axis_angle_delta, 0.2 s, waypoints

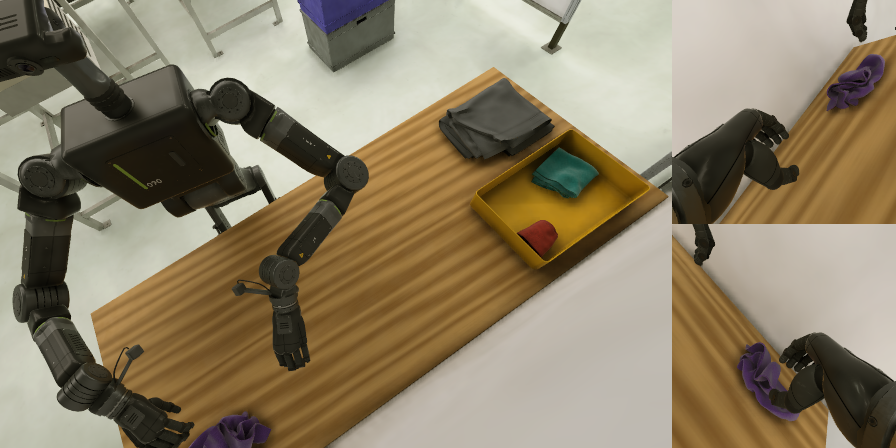R 589 -191 962, 23 15 -96, 81 51 28, 44, tips 15 17 124, 21 76 125, 4 76 125, -12 76 121, -28 78 109. L 545 111 962, 26 -8 -96, -91 30 -27, 44, tips 15 -17 124, 21 -76 125, 4 -76 125, -13 -77 122, -27 -78 109. Base. Camera 660 305 1786, -42 4 -91, 37 92 -14

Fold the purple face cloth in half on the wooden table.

right position: 0.0 0.0 0.0; rotation: -0.99 0.12 -0.03 0.1; gripper: 4.4; thumb: 0.0 0.0 0.0; index: 0.0 0.0 0.0; middle: 0.0 0.0 0.0; ring: 0.0 0.0 0.0; little: 0.0 0.0 0.0
left position: 0.0 0.1 0.0; gripper: 4.4; thumb: 0.0 0.0 0.0; index: 0.0 0.1 0.0; middle: 0.0 0.0 0.0; ring: 0.0 -0.1 0.0; little: 0.0 -0.1 0.0
base: 0.6 -3.0 0.1
